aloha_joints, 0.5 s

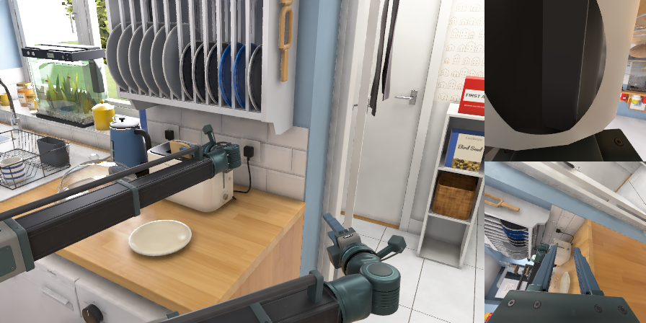R joints 35 92 93 82 -72 166, 727 -369 1127, 79 60 -13, 7 -30 -95, 34. L joints -10 226 233 -81 -85 -81, 966 236 1120, 26 95 -16, -96 23 -16, 9. Torso joints 674. Camera -3 -570 1592, 79 47 -39, 51 -86 0
[-0.182, 0.226, 0.233, -1.408, -1.488, -1.416, 0.11, 0.611, 0.092, 0.093, 1.436, -1.258, 2.891, 0.42, 0.674]

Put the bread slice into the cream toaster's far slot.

[-0.182, 0.226, 0.233, -1.409, -1.488, -1.418, 0.44, 0.611, 0.092, 0.093, 1.436, -1.258, 2.891, 0.42, 0.674]
